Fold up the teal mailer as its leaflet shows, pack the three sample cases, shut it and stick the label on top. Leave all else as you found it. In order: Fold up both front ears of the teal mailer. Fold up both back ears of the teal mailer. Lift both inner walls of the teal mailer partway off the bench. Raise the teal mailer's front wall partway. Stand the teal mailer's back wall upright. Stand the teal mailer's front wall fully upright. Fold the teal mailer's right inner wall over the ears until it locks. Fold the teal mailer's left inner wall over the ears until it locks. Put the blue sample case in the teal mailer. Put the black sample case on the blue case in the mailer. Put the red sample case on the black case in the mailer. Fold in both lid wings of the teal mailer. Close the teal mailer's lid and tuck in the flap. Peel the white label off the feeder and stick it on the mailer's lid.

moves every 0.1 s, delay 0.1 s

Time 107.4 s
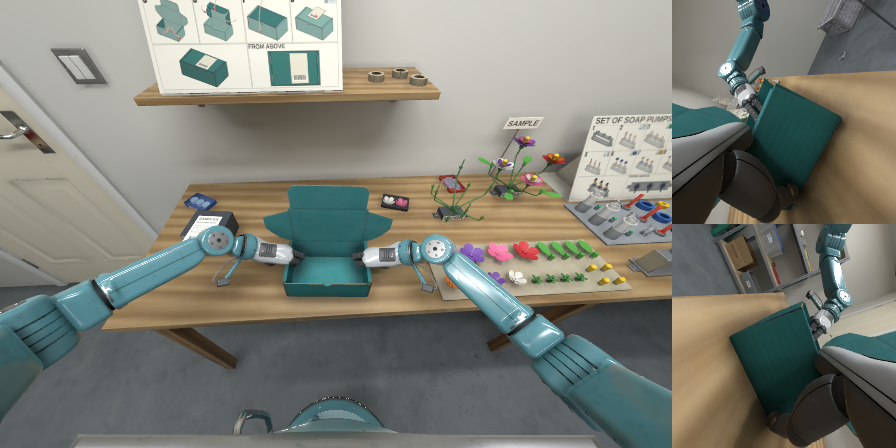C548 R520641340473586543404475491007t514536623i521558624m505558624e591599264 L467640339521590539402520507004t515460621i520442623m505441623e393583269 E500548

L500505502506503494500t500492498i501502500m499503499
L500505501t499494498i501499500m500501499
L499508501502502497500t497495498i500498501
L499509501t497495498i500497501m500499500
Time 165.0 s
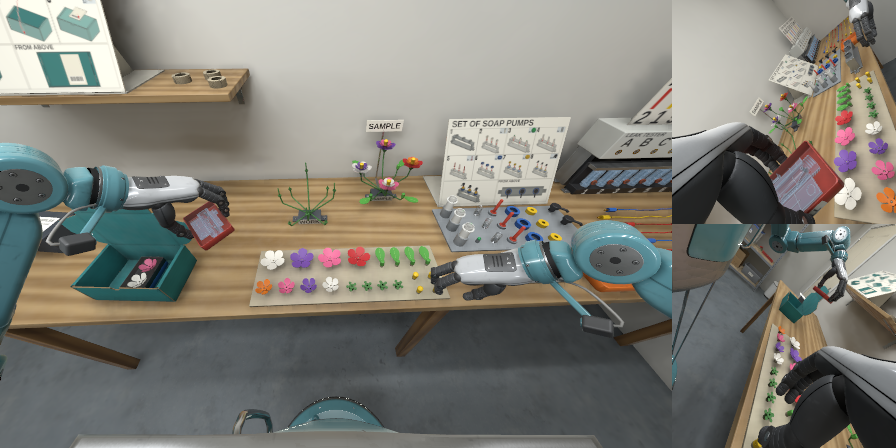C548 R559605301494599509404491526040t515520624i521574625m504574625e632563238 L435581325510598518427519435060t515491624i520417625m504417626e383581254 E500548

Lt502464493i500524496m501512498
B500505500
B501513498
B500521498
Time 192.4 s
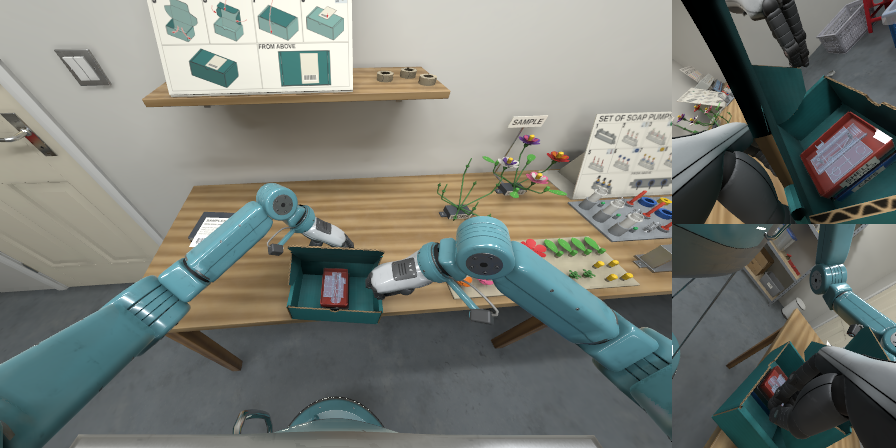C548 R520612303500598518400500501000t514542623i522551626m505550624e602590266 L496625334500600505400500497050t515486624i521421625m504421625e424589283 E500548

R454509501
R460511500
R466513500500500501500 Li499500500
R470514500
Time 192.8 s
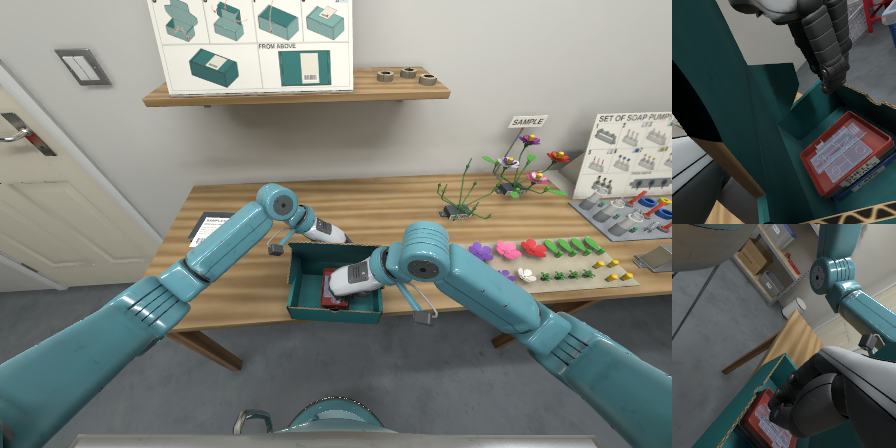C548 R503617303500598517400500501000t514542623i522551626m504550625e588596271 L496625334500600505400500497050t515486624i521421625m504421625e424589282 E500548

R473515499
R483518499
R494519500 Li501500500
R500518502
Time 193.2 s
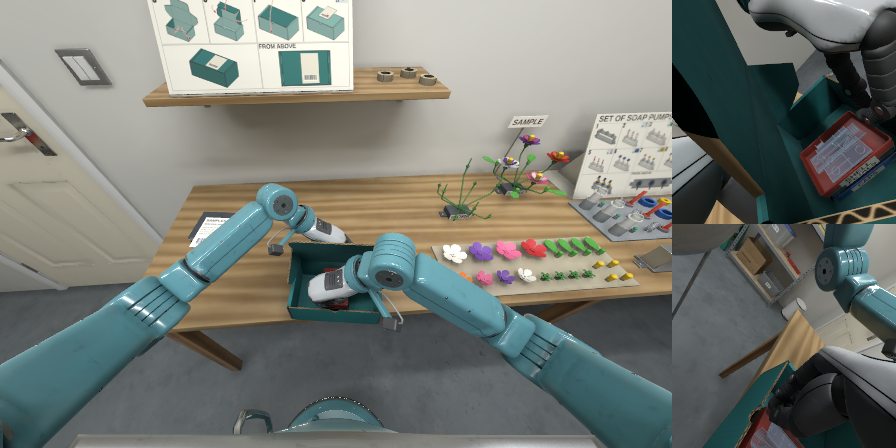C548 R495624303500598517400500501000t514542623i522551626m504550625e582598270 L496625334500600505400500497050t515486624i521421625m504421625e424589282 E500548

R500516504
R500514507
R500511508
R501511509t501508497i500494498m500498499
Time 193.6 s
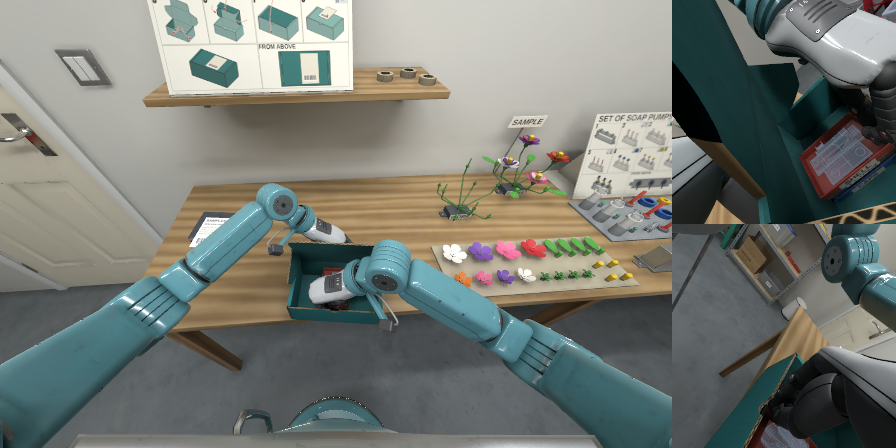C548 R495628305499598518400499501000t514544622i522552626m504551625e581599270 L496625334500600505400500497050t515486624i521421625m504421625e424589283 E500548

R502512510t502522490i498484492m500493496
R502514510t504534480i497474485m501488493
R502515511t505534480i498472484m501488493
Rm502490494 Lt503500501
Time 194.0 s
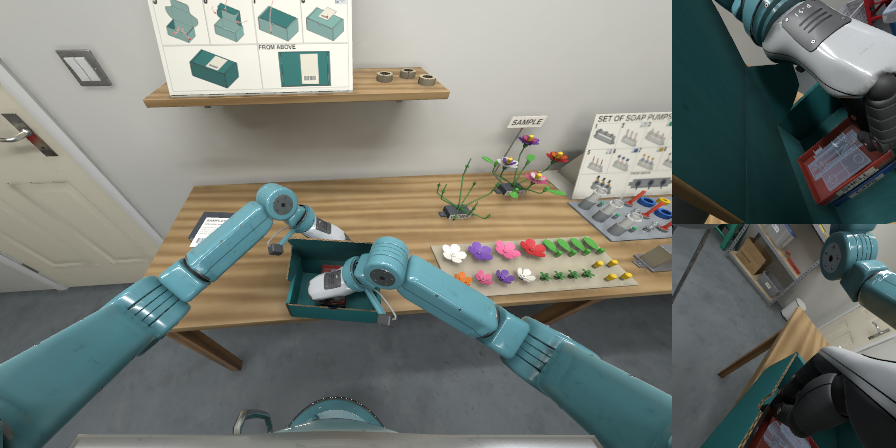C548 R494629307499598517400499500000t514550620i520553626m503547623e581599271 L495625335500600506400500497050t512486624i520421625m504421625e424589283 E500548

Rt506530482 Lt504500501
Lt505500500
Ri497471484 Lt506500500
Rt505529482i496470484
R502512504t504524486i497475487m499494496 L501500500t507500500
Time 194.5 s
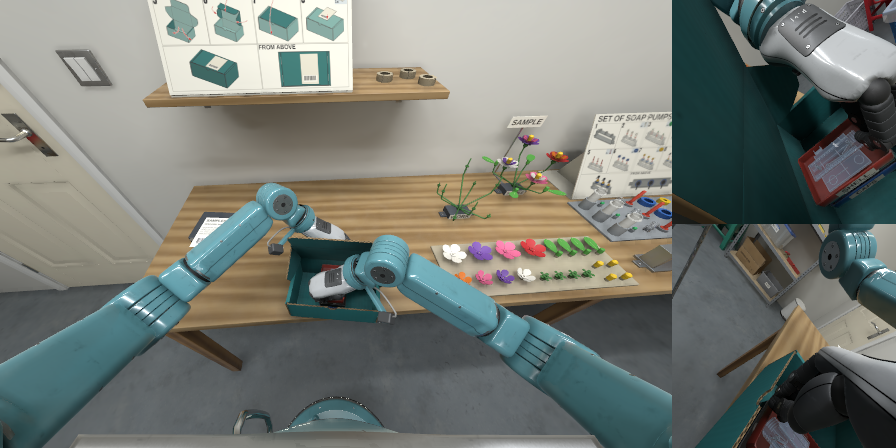C548 R494629308498598517400498500000t516552620i522554626m506547623e581598271 L495624335500600506400500497050t512486624i520421625m504421625e424589283 E500548

R501508499501501498500t501500499i499496497m499509501 L501499503i502499500
R499504495502501498500t499471504i499519500m499524503 L501497505t507500500
R498499492502501499500t500460504i501529500m499529503 L501495507
R498493489502500499500t500455504i499523500m500523503 L501492508
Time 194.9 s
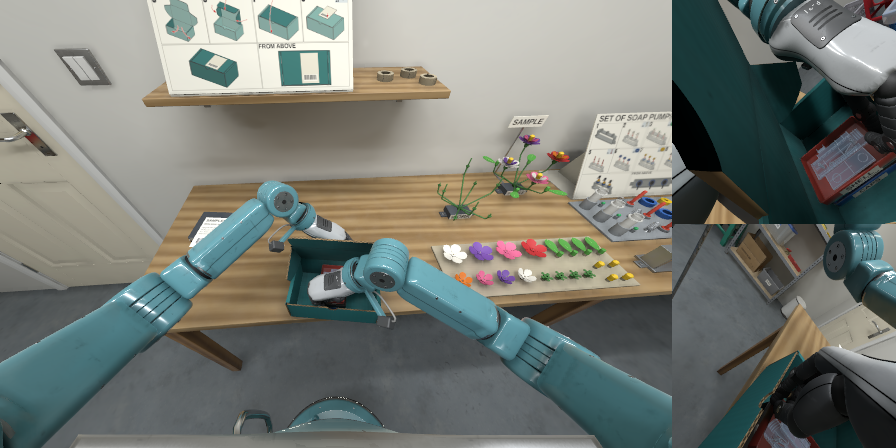C548 R494628305500598520400499501019t515533623i522569626m504566625e581599270 L496623336500600505400500497051t519486624i522420625m504421625e425588284 E500548

R500489490503500500500t501465500i499514499m501520500e499503496 L500490509501500500500t499500500i499501500
R500483491506500500500t500487500i499507499m501509500 L500485511502500500500t496500500
R502479491509499500500t500502500i499503499m500504500 L499480511502499500500
R504481488508497500500t499508501i500499500 L499476511502499500500
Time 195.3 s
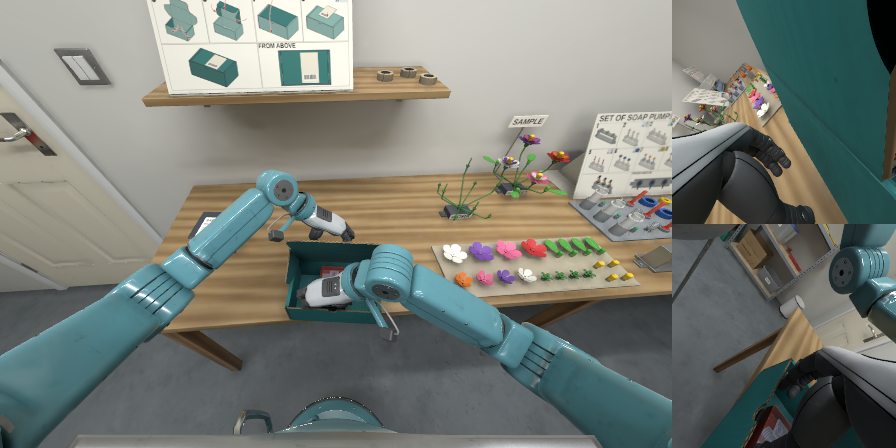C548 R494622302500596528400500501064t515505624i521584625m504583625e582600269 L496617340500600507400500497050t516486624i521421625m504421625e426585287 E500548

R506489483503496500500 L499476510503499500500
R506498479499495500500 L500475509503500500500
R506506479498495500500 L500475506502500500500
R505514485498497500500 L500474503502500500500
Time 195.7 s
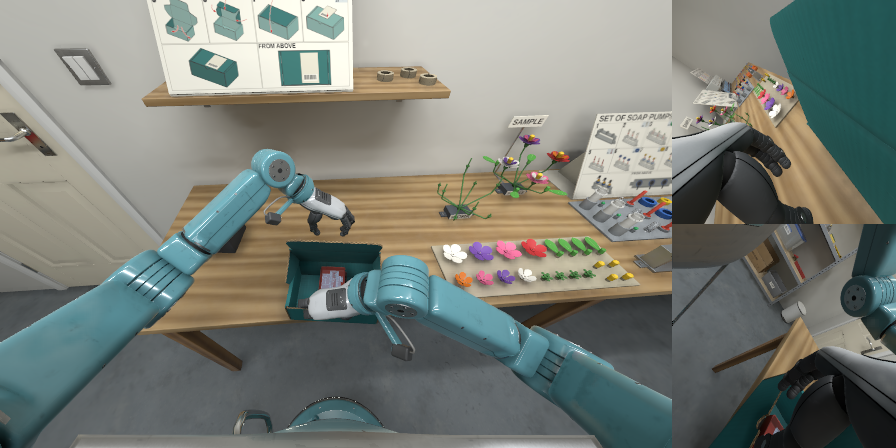C548 R497620294498596530400499494056t515511625i521582625m504583625e585600266 L496607344500599511400500496050t516486624i521421625m504421625e427580291 E500548

R503523494498499499500 L500474501502500500500
R501528501498499499500 L499473500
R500530503498500500500 L499473499501500500500
R500524502498500500500 L500480499501500500500
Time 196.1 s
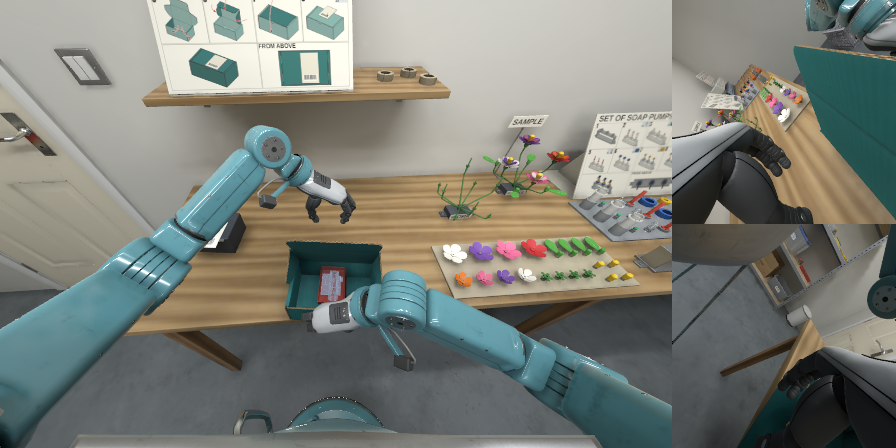C548 R498631293498596527400500493056t515511625i521582625m504582625e588601262 L495595344500599513400500496050t516486624i521421625m504421625e426576293 E500548

R500513501 L500490499
hold
R500500500
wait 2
R501500504500497500500
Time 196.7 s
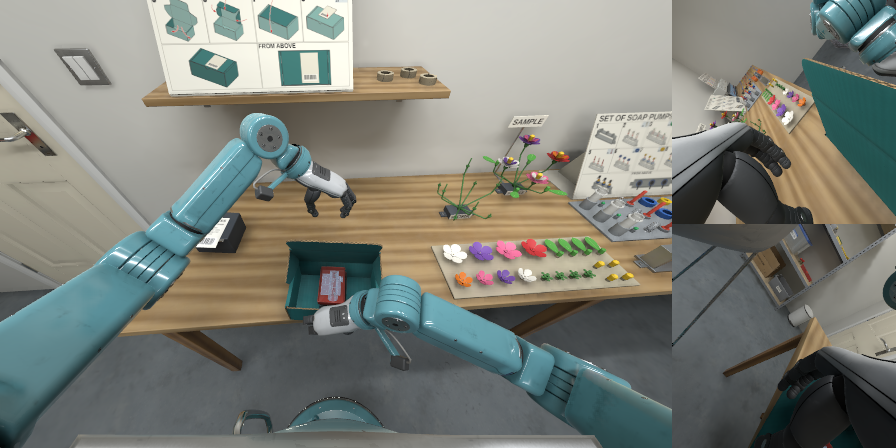C548 R498634293498597526400500493056t515511625i521582625m504582625e588601261 L495593344500599514400500496050t516486624i521421625m504421625e426575294 E500548

R501500508501495500500
R502500512504496501500
R502501513507498501500
R502501514509499501500
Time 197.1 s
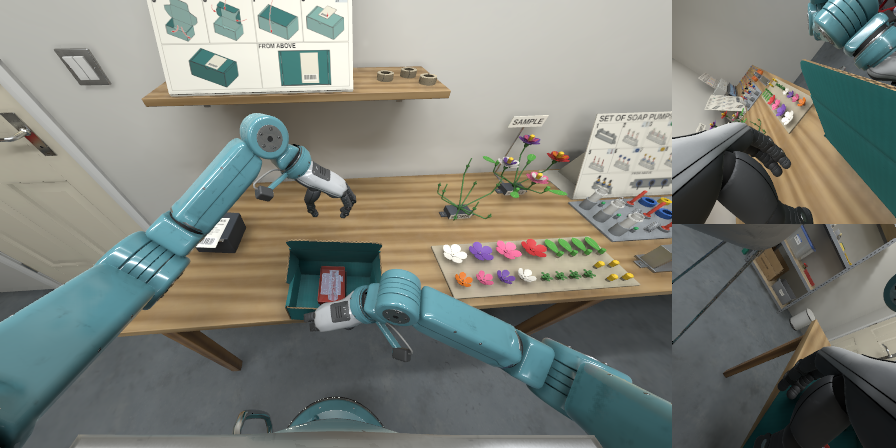C548 R498634297496596529401500488056t515511625i521582625m504582625e589600263 L495593344500599514400500496050t516486624i521421625m504421625e426575294 E500548

R501501513509499501500
R502501513509499501500
R502501513509499501500
R502501513509499501500
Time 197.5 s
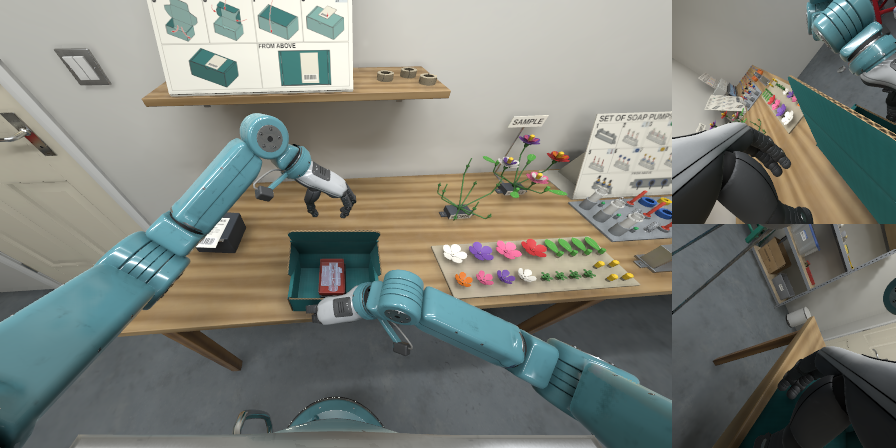C548 R499634303494591541401500486056t515511625i521582625m504583625e590600262 L495593344500599514400500496050t516486624i521421625m504421625e426575294 E500548

R502501513510499501500
R502501512510499502500
R502501512509499502500
R502502513509499501500
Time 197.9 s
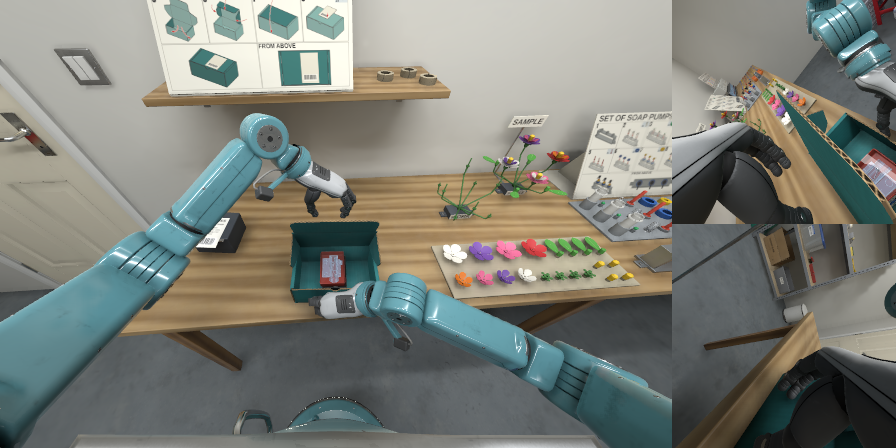C548 R499634308492584553401500485056t515511625i521582625m504583625e592599261 L495593344500599514400500496050t516486624i521421625m504421625e426575294 E500548

R502502512508499501500
R501501508505499501500
hold
R500500501501500500500
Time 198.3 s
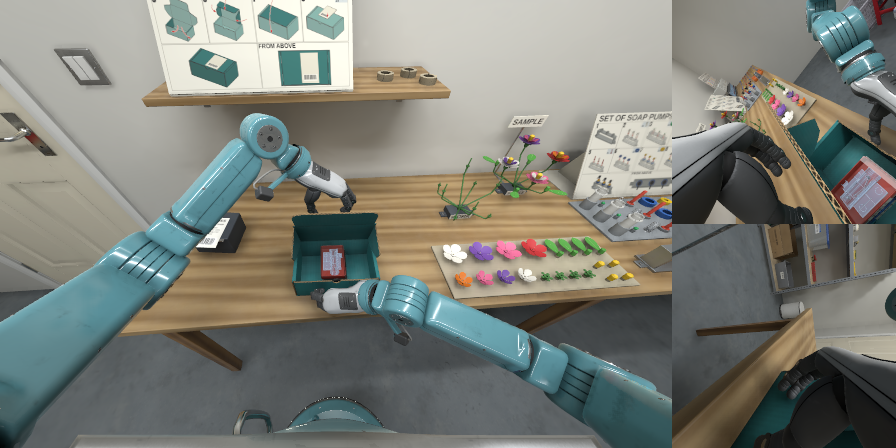C548 R500634313490579560401500483056t515511625i521582625m504583625e593599261 L495593344500599514400500496050t516486624i521421625m504421625e426575294 E500548

R500500500
hold
R500498500503500501500 L500504501500499500500
R501494499510500502500 L500510501499498500500
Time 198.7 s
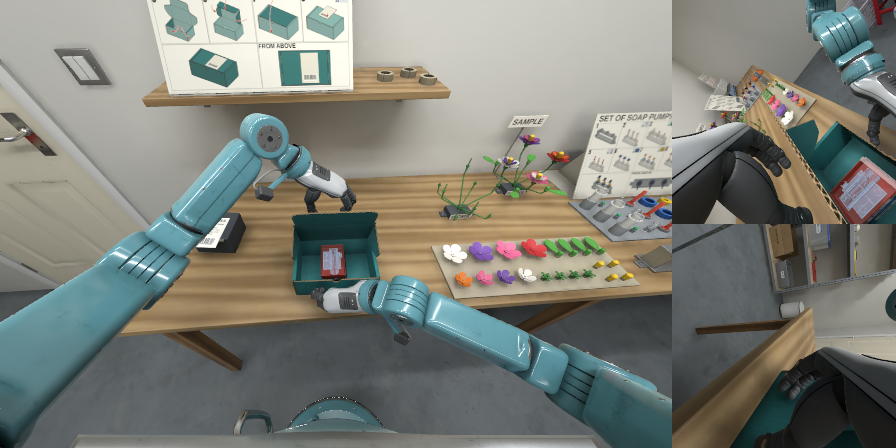C548 R500634313490578561401500483056t515511625i521582625m504583625e593599260 L495593344500599514400500496050t516486624i521421625m504421625e426575294 E500548

R502490499515500502500 L499516501498497500500
R502489499517500502500 L499517500498496500500
R501491500513500502500 L499518500498497500500
L499519499
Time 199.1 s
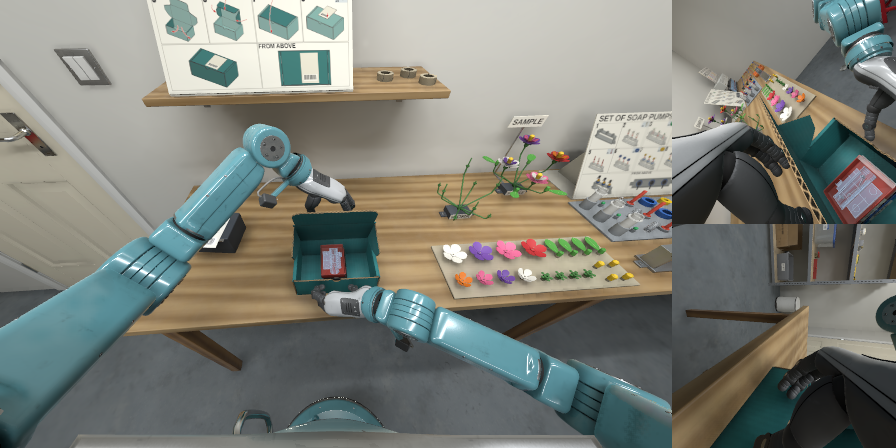C548 R500630313487564576401500483056t515511625i521582625m504583625e595601253 L495599344499599511400500491050t516486624i521421625m504421625e426578292 E500548

R500499500502500500500 L500518498
L500515495
Rt500500499 L500512493
L501511492i501499500
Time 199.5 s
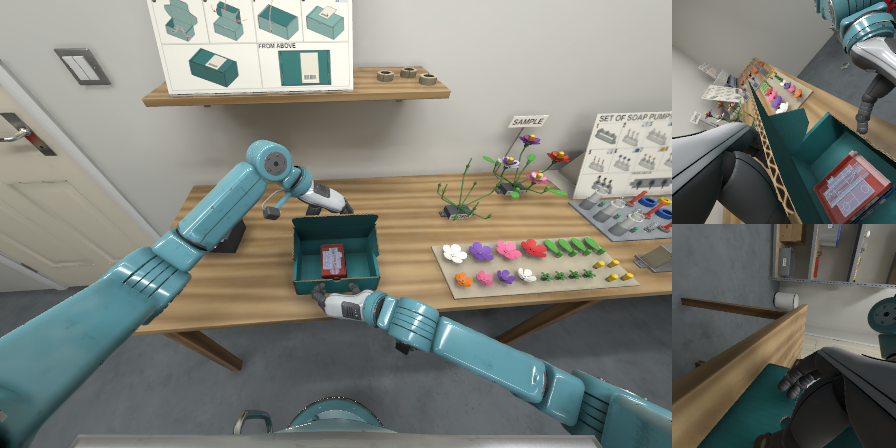C548 R500629313487562578401500483056t516511625i521582625m504583625e595602252 L495606343500599511400501491050t516486624i520421625m504421625e425581290 E500548

L501512491
Rt498500500 L501512492i502499500
L500512493
Rt498501500 L500512494
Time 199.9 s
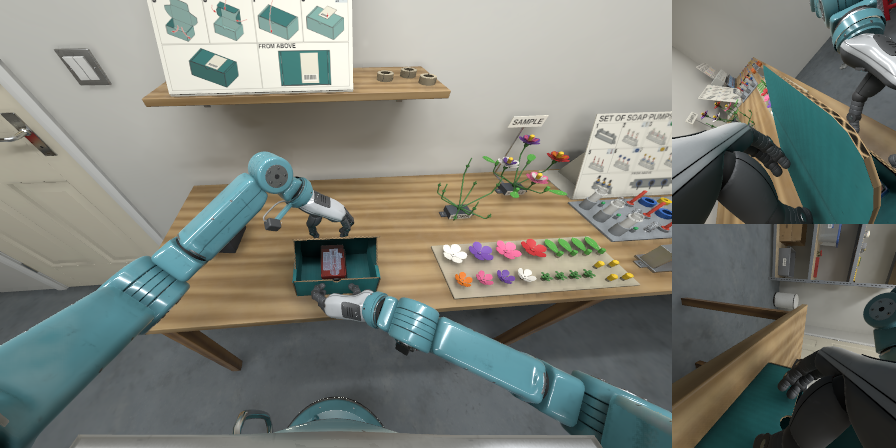C548 R500629313487562578401500483056t516511624i521582625m504582625e595602252 L495610340500599511400501491051t516486624i521421625m504421625e424584287 E500548

L500513494i501500501
Rt497501500 L500513494
L500511496
L500507498
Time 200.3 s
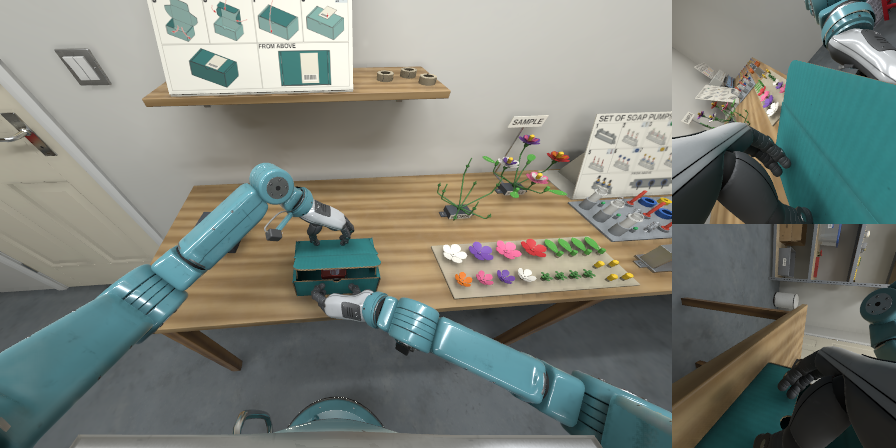C548 R500629313487562578401500484056t516511624i521582625m504582625e595602252 L495614338500599511400501491051t516486624i521420626m504421625e423586285 E500548

hold
hold
Rt497500501
R500500499499500500500t498503501i500497500m500497500 L500502500
R500499490493501499500t499505500i500495500m500495500 L498504499500499501500i500500499
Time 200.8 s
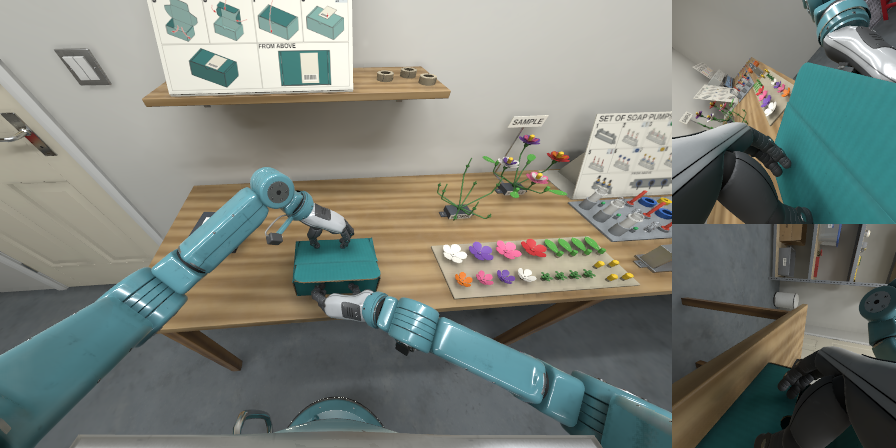C548 R500629313487562578401500484055t515512625i521582625m504582625e595602252 L495615337500599511400501491051t516486624i521421626m504421625e423587285 E500548

R499498479487501499500i500495500m500495500 L497507498
R499496470483501498500t501504500i500495500m500495500 L497507497
R499495466481502497500t501504500i500495500m500495500 L498507497i500502500
R498492468481502497500t500504500i500495500m500495500 L498507497
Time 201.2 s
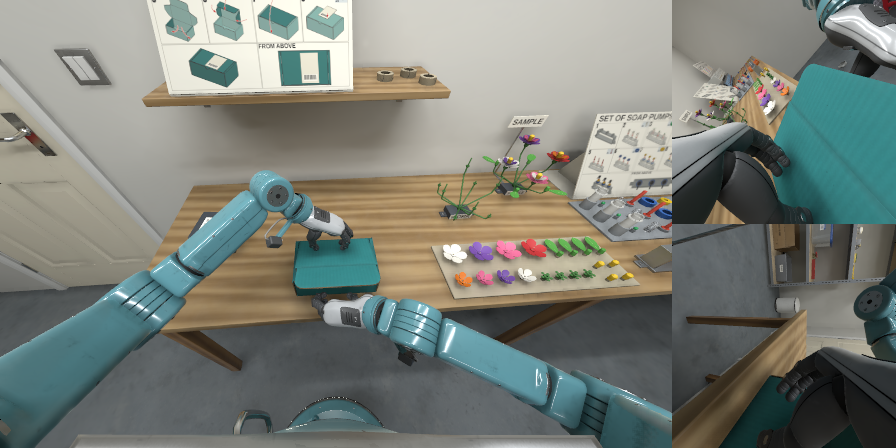C548 R500629303490575565401500486044t515517625i521575625m504576625e594602253 L495617336500599511401501490052t516486624i521418625m504421625e422588283 E500548

R497489472481503498500t500504500i500495500m500495500 L498507497i501504500
R496482481480503498500t500504500i500495500m500495500 L498507498
R495476490480502498500t500505500i500495500m500495500 L498508498
R494472501481502498500t500505500i500495500m500495500 L498510498497500500500i500503501
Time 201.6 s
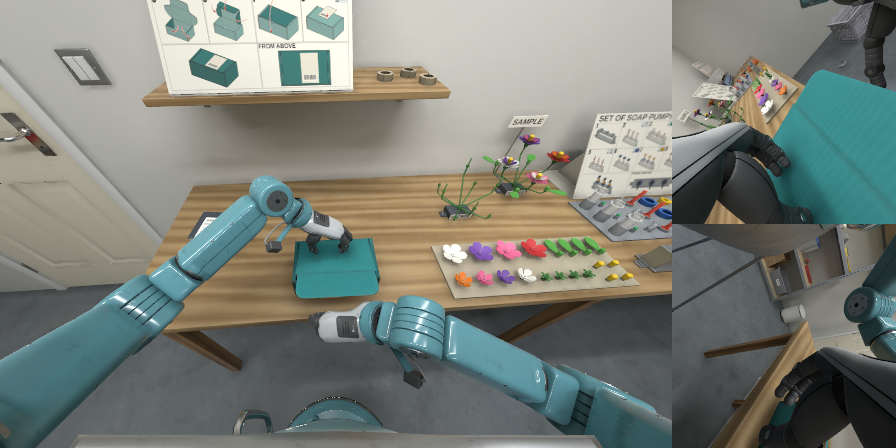C548 R499623292495591542401499490032t515522625i521569626m504570625e588602259 L494619335500599511401501490051t516486624i521420625m504421625e422589282 E500548

R494472510483502498500t500505500i500494500m500495500 L498512497495500500500
R494481519486502499500t500505500i500494500m500495500e478493526 L499512498495500500500
R495493526489502499500t500505500i500494500m500495500 L500511499
R496507526494502499500t500505500i500494500m500495500 L499511500t500499500
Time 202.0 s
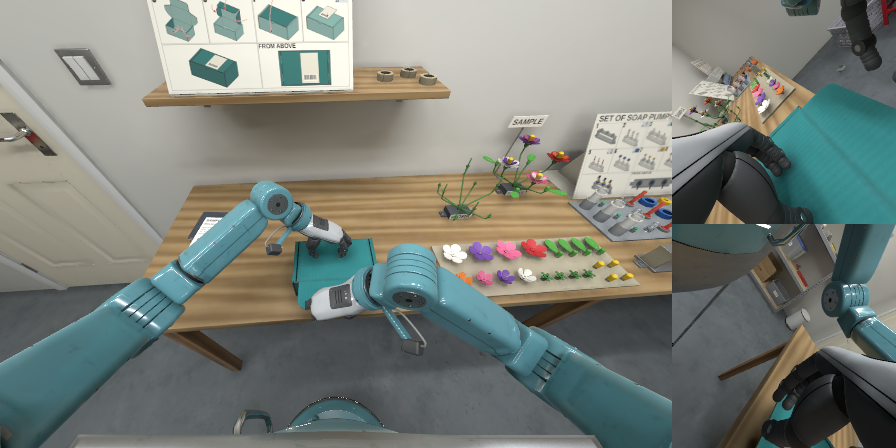C548 R497614296498598521400500492020t515528625i521562626m504563625e580600270 L494622335501600506401501490051t515487624i521422626m504421625e423589282 E500548

R496514524498501500500t500505500i500494500m500495500
R498512515t500506500i500494500m500495500 Li501501500
Rt500506500i500494500m500494500 Lt500497501
Rt500506500i500495500m500494500 Li501500500
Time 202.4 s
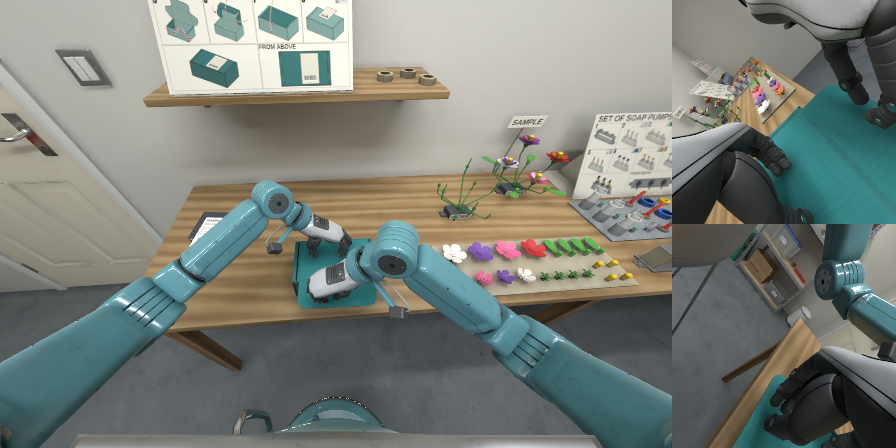C548 R496618304499599517400500493007t515534625i521555626m504557626e578599271 L495622335501600505401501490051t515487624i521422626m504421625e423589282 E500548

Rt500506500m500494500
Rt500506499 L498511499t499497500
Rt500506498i500495498m500497499 Lt499497500
Rt501514495i499490496m500495497 L498511499500501500500i501500500
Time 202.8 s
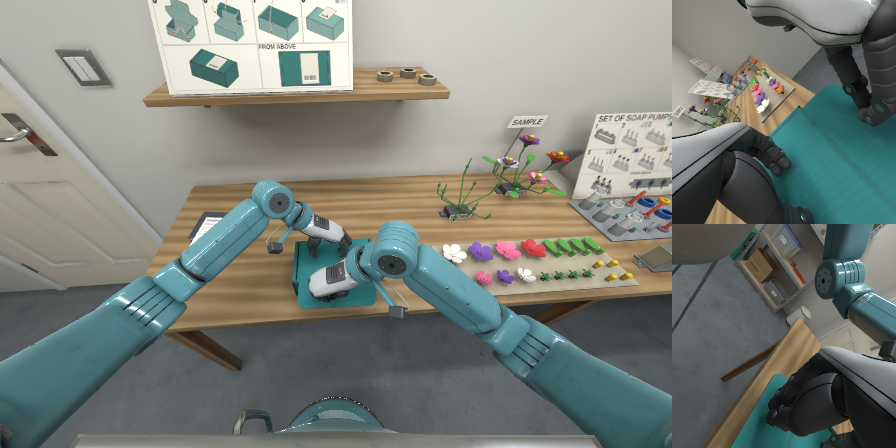C548 R496618304499598517400500493000t515541624i521551626m504550626e579599271 L494622335500600505401500489051t516487625i521421625m504421625e423589283 E500548

R499500502t502519492i498486494m501494496 Lt499497500
Rt502514495i499490496m501496498
Rt501505498i500495498m500499500 Lt499496500i501500500
Rt501501499i501498499m499501500 Lt499496499
hold
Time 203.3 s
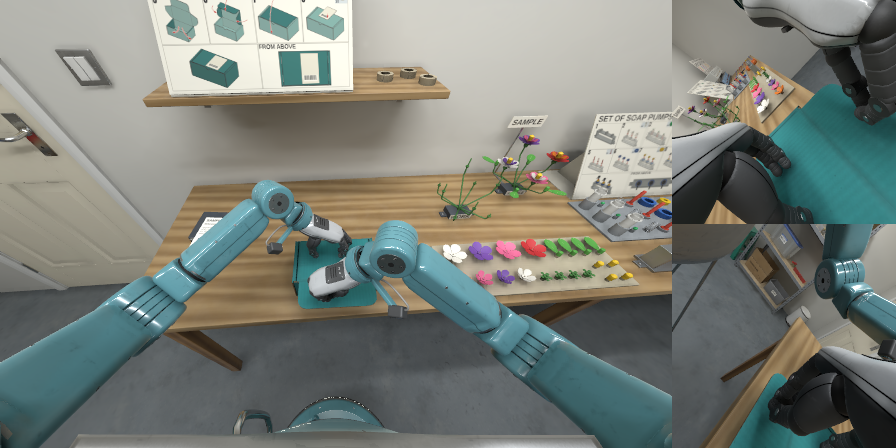C548 R496618304499598517400500493000t515542624i522550626m504549625e578599272 L494622335500600506401500490050t516486625i521421625m504421625e423589283 E500548

hold
R500506500
R499513500m501499500 Lt498496500
R499517501
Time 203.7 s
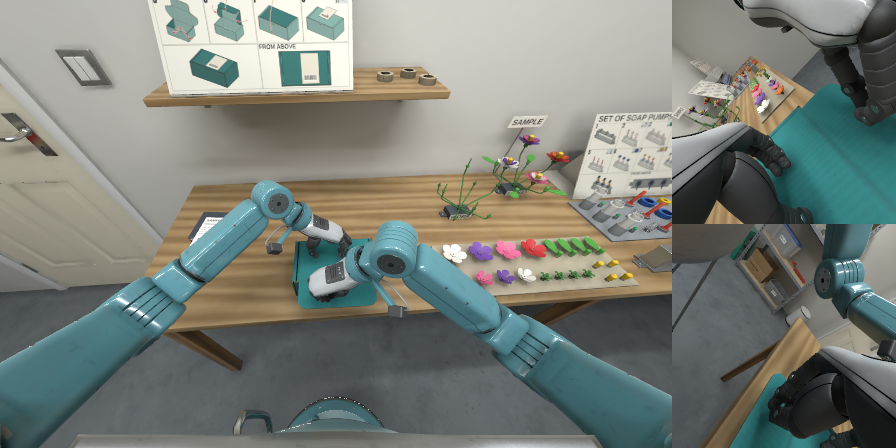C548 R496620304499598517400500493000t515542623i522551625m504550624e579600271 L494622335500600506401501490051t516486624i521421625m504421625e423589282 E500548

R500518501
R501518503
R501518505
R501517508t502517493i498489495m500496498
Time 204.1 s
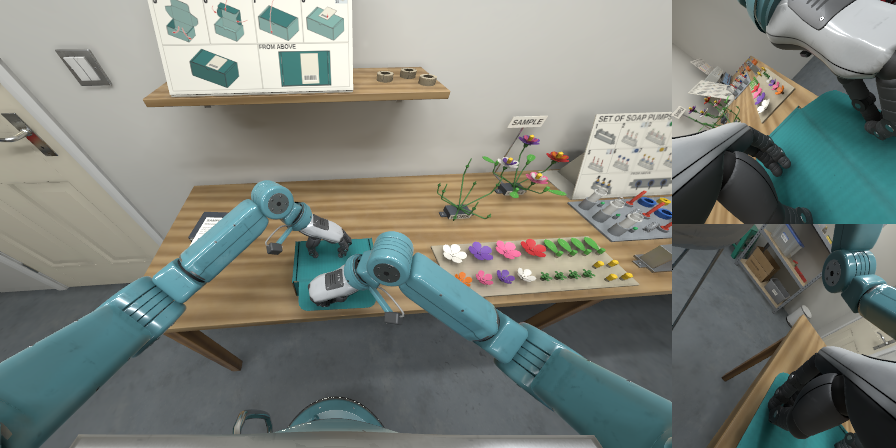C548 R495626305498598518400499493000t515541624i522551625m505548623e579601269 L494622335500600506401501490051t515486624i521421625m504421625e423589283 E500548

R502516510t504531484i497479489m500492496 Lt498495501i500500501
R502513511t506538478i497474485m501489495
R503511513i497474485
R504510515m502491496 Lt499496500i501500500
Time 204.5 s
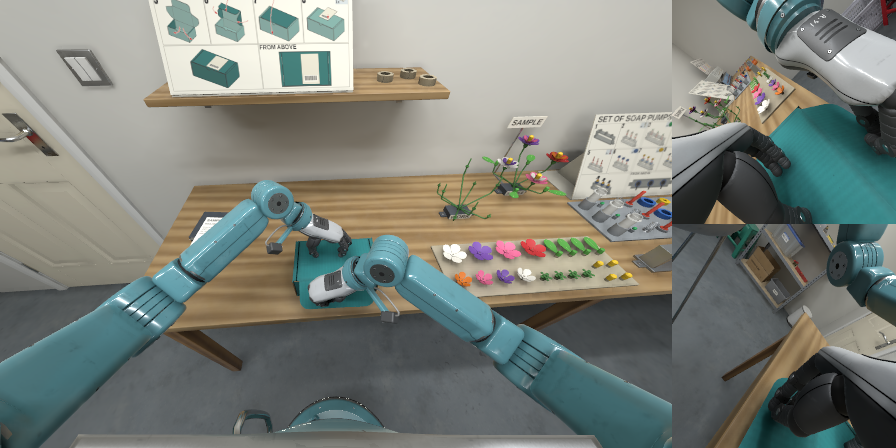C548 R494630307498598517400499493000t514547622i521550625m503546621e578601269 L494622335500600506401501490050t514485625i520420626m504421625e423589283 E500548

R503509513t507532480m502493497 Lt501498500
Li502501500
Rt506529482i497476487m501494498 Lt502498500
Rt504521488i498483491m501498500 Lt503499500
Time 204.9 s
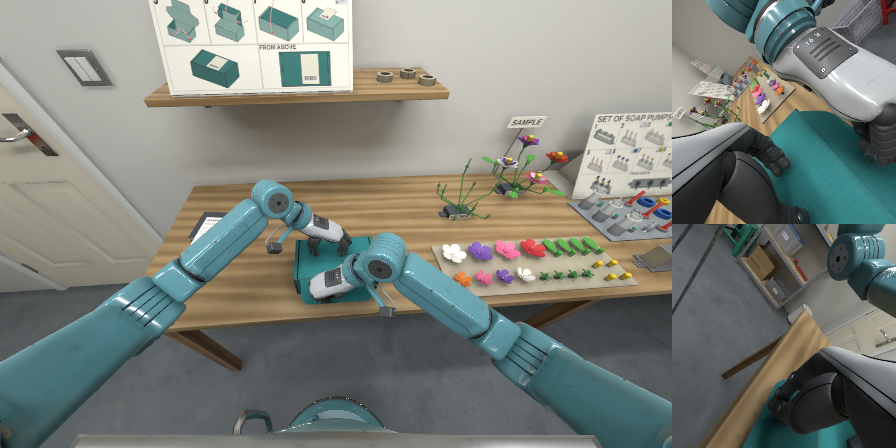C548 R494631309498598518400499493000t514548622i522550625m504544620e578601270 L494622335500600506401501490049t512484625i520420625m504421625e423589283 E500548

Rt503514491i499487494m500500501 Lt503499500i502501500
Rt501507495i500491497m499502503 Lt504499500
R503503503t499500498i499497499m499505504
R505497496498500499500t498493501i497504502m499506505 Lt504499500
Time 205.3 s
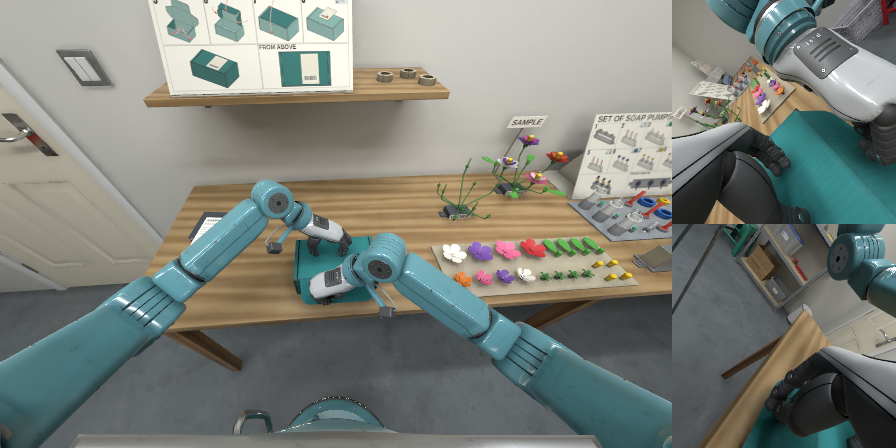C548 R494631309498598518400499493000t515548620i525547625m504544620e578601270 L494622335500600507401501490049t513485624i521420625m504421625e423589283 E500548

R506492488496500499500m499506505 Lt504500500
R505489483494499500500 Lt505500500
R504489479492499500500 L499508500
R503489477489500499500t498496501 L499500503
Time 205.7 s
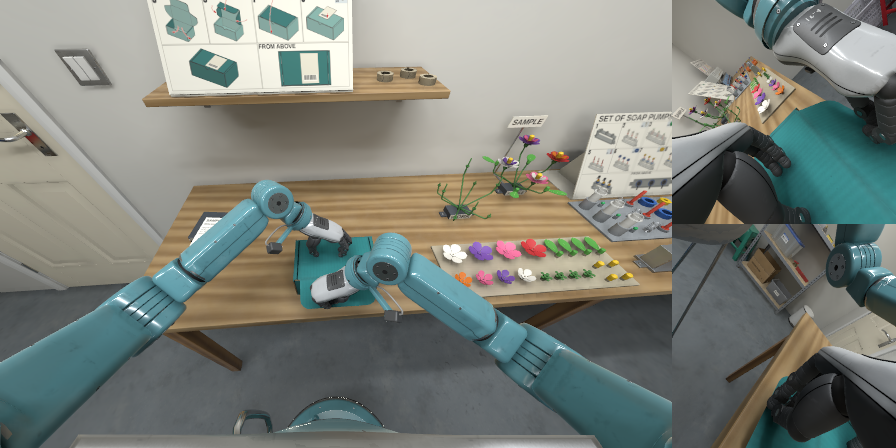C548 R497627303499599512400500492000t515545620i523552626m504545623e580601268 L494622335500600506400501490050t514485624i522421625m504421625e423589283 E500548

R502486481486500499500m499505503 L499493505499499501500
R501480490483500499500t498496501i500499500 L499486508i500502500
R501476498482500498500 L500484510501499500500t498500500i499501500
R501475503481500498500 L500486513503499500500t497501500
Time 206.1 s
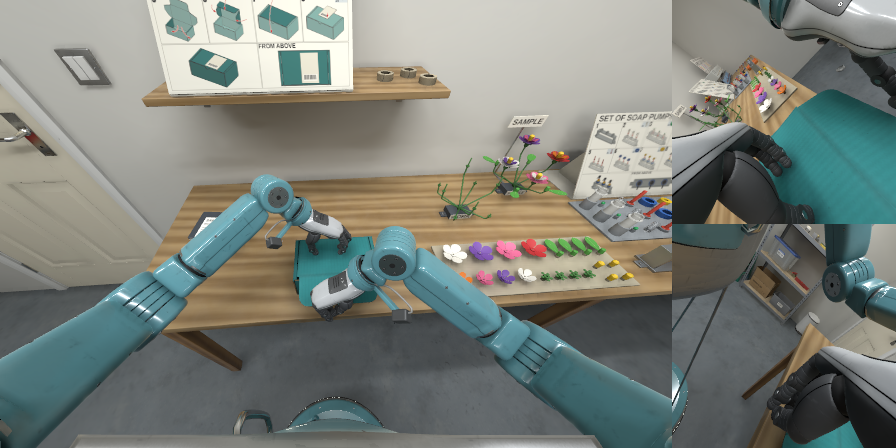C548 R497620295500600491400500493000t513542621i523551626m503550626e577599272 L494618337500600505401500489049t518485624i522421625m504421625e424587285 E500548

R500480504484499499500t501513495i499491496m500495497 L499492518507498501500
R500489502t503527486i498482490m501490494 L497500524512497502500i499499500
R500497500498500500500t504530483i497481489m502489493 L496506527515497502500
Rt504520489i500488493m502492496 L496509526516497502500
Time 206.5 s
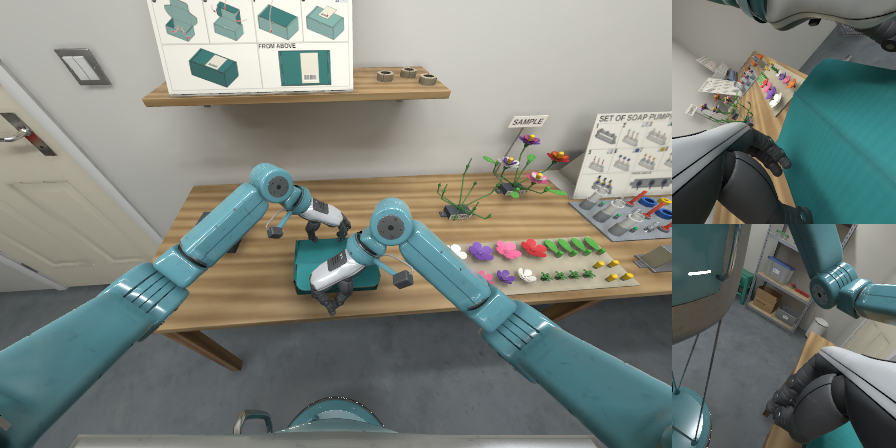C548 R498613295502597474400500492000t511547619i520545624m502549625e574596277 L493616346497598517401500486050t515486624i521421625m504421625e424585286 E500548

Rt503513493i504495498m501493497 L497513521515498502500
Rt503505497i506500501m498495497 L499518513513499502500
Rt503497500i506505503m502498499 L500520506510500501500
Rt500493501i501508503m502499499 L500518502508500501500
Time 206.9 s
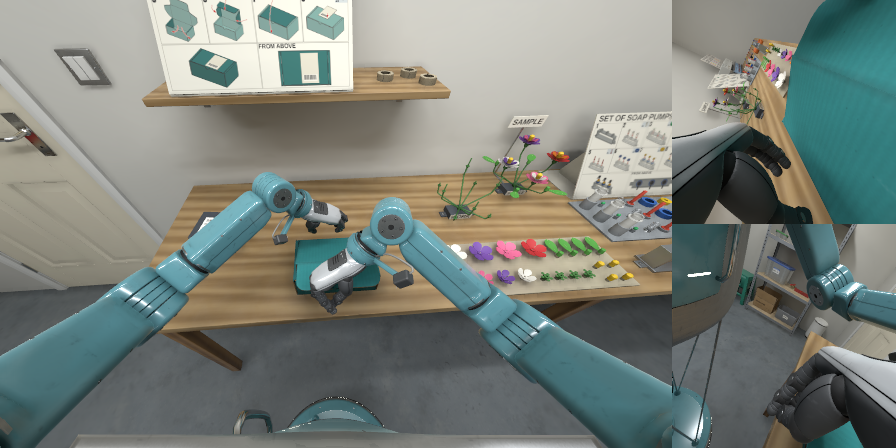C548 R498613295502597474400500492000t511547619i524545624m501551626e574596276 L492622354494593536401500484050t515486624i521421625m504421625e424588283 E500548

Rt500494502 L500513501505500501500
Ri499503501
Rt501511495i498490496m500495497 L500502500501500500500
Rt503526486i497480489m501490494
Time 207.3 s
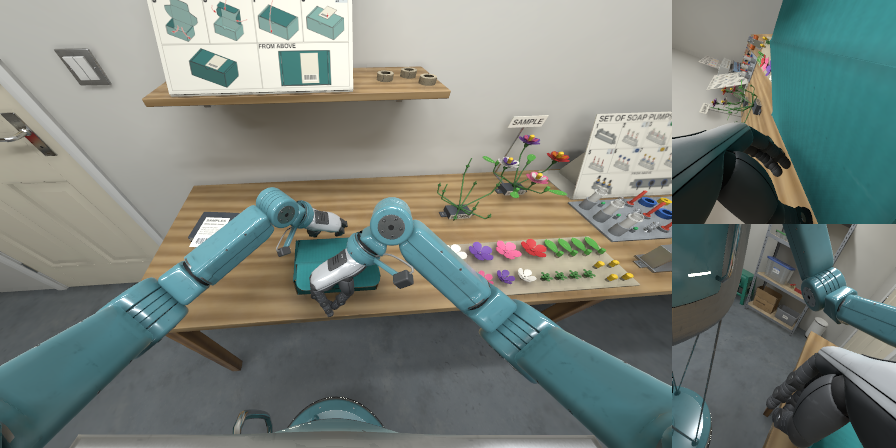C548 R498613295502597474400500492000t512541620i524552626m503551625e574596276 L492626355493591541401500484050t515486624i521421625m504421625e423590282 E500548

Rt504532480i496477486m501487492
Rt503523487i499486492m502490495
Rt502515492i501492497m501490496
R500501500t502508496i503498500m499492497
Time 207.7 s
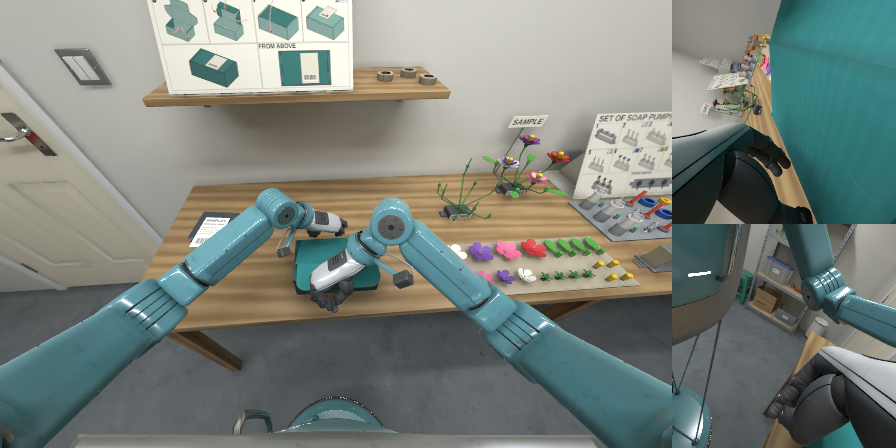C548 R498613295502597474400500492000t509548618i519540621m501553626e574596277 L492626355493591542401500484050t515486624i521421625m504421625e423590282 E500548

Rt502500500i504505503m503494498
Rt501493502i505509504m502497499
Rt500493502
hold
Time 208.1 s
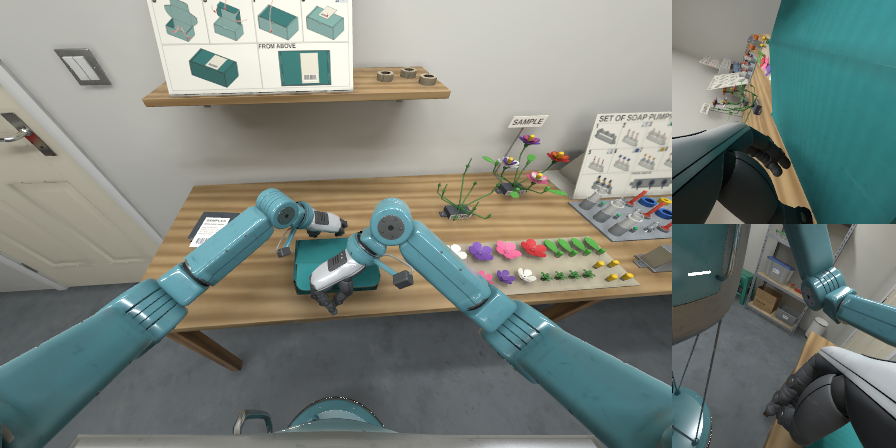C548 R498614295502597474400500492000t510544619i523547625m503551626e574596276 L492626355493591542401500484050t515486624i521421625m504421625e423590282 E500548

Rt499497501i500501500
R500500501t500512495i498491496m501494496
R500497509498500500500t502526486i496481490m501489493 L500501497
R499496517497499500500t503529483i496481489m502488492 L500502495500499500500
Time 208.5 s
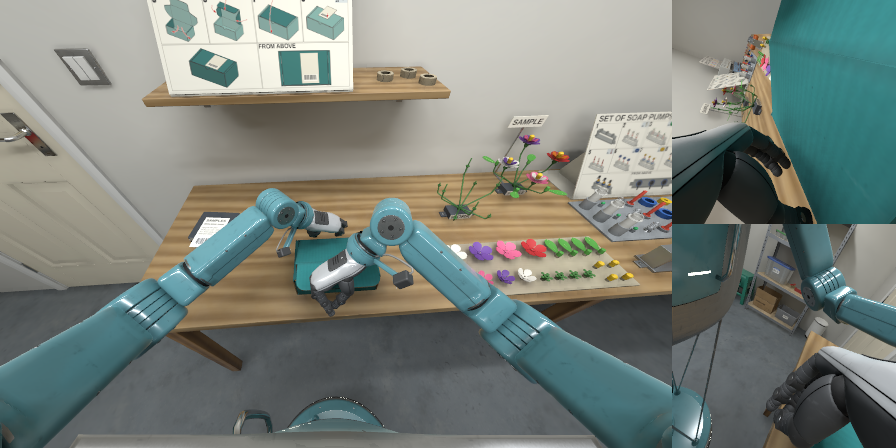C548 R498614296502597474400500492000t510545619i523544623m502550625e574596277 L492626355493591542401500484050t515486624i521421625m504421625e423590281 E500548

R499505517499499500500t502519490i499491495m503490495
R499516513503500500500t501510495i501499500m503490495
R500521510506501500500t501502499i502505503m500491496 L500501499
R500521510507501500500t501495502i503509504m502494497
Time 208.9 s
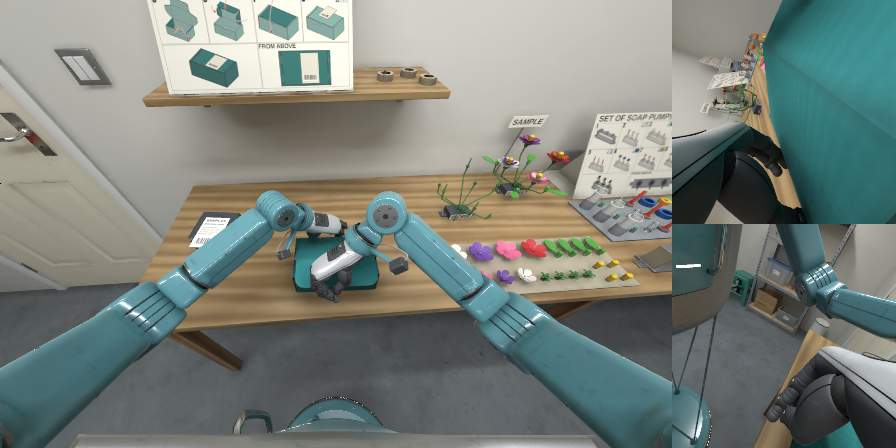C548 R497617302502597474400500491000t509549617i520538620m501554627e573595278 L492626354493590542401500483050t513485624i521421625m504421625e423591281 E500548

R500518510508501500500t500492503i502511505m502495498 Lt503501501i501500500
R500513512509501501500
R500506514508501501500i500503502 Lt504500501
R500501516506500500500 Lt504500500
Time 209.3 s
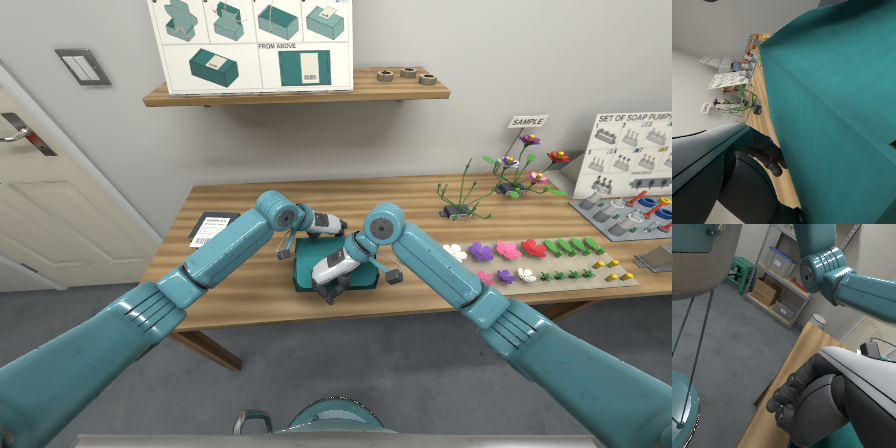C548 R497623306501599485400500491000t510544619i523549625m504551626e574596277 L492626354493590542401500483050t513486625i521421625m504421625e423591281 E500548

R499495517505500500500i499499500 Li501500500
R499492518505501501500 Lt504500500
R499492518505501501500
R499495519504501500500i499499500 Lt504501500
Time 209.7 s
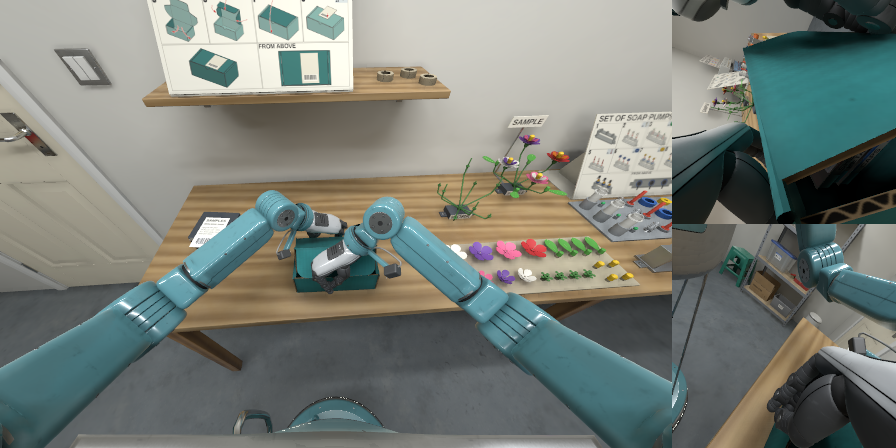C548 R496621314500600493400500491000t510543620i522548625m504551626e573594280 L492626354493590542401500483050t514485625i521421625m504421625e423591281 E500548

R499500519503501500500
R499503518503501500500
R499504517503500500500 Lt504501500
R498504516504500500500
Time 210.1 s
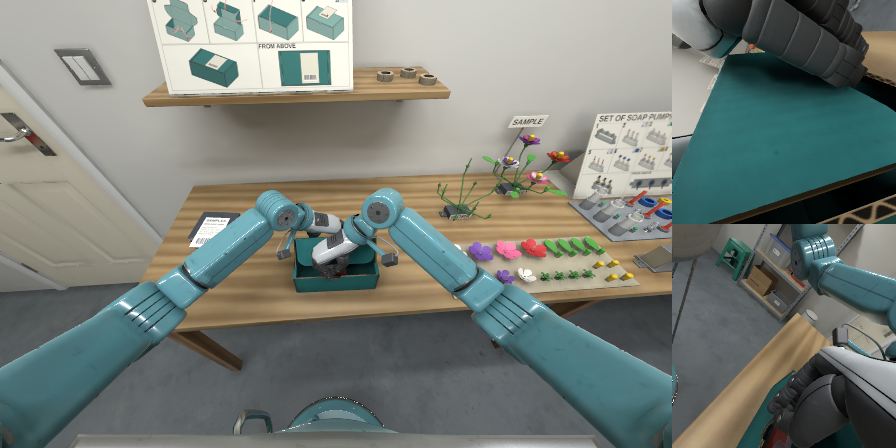C548 R496621320500600497400500491000t510542620i521547625m504551626e571592282 L492626354493590542401500483050t515486624i521421625m504421625e423591281 E500548

R499502511
R500500502
R501498489498500500500
R501498480495500500500
